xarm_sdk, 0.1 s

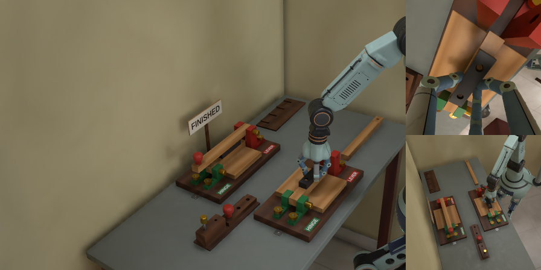R 336 -15 97, 6 -3 -100, -82 57 -6, 20, tips 0 -28 146, 5 12 140, -5 12 141. Base. Camera 517 1391 1150, 11 -85 -52, -99 -7 -9
arm.set_servo_cartesian([335.9, -14.6, 96.8, -176.3, 0.4, -124.5])
arm.set_gripper_position(119)
arm.move_thumb(0.0, -27.8, 146.1)
arm.move_index(5.1, 12.0, 140.0)
arm.move_middle(-5.4, 11.9, 140.6)
base.move(0.0, 0.0, 0.0)

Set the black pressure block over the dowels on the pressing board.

arm.set_servo_cartesian([335.9, -14.6, 97.0, -176.6, 0.3, -124.5])
arm.set_gripper_position(56)
arm.move_thumb(0.0, -28.7, 146.1)
arm.move_index(4.0, 12.1, 140.1)
arm.move_middle(-4.4, 12.0, 140.7)
